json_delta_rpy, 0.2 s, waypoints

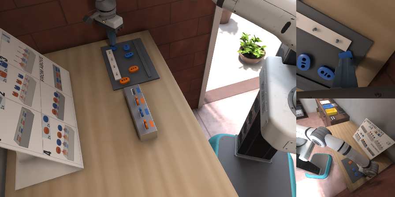R -195 -697 46, 0 0 -100, -40 -91 0, 0. Base. Camera 542 -318 664, -60 -20 -78, -26 97 -5

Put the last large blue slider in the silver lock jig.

{"arm": {"position": {"x": -1.0, "y": -0.7, "z": -8.3}, "rotation": {"roll": 0.0, "pitch": 0.0, "yaw": -0.5}}, "base": {"forward": 0.3, "left": 0.0, "turn_left": 0.0}}
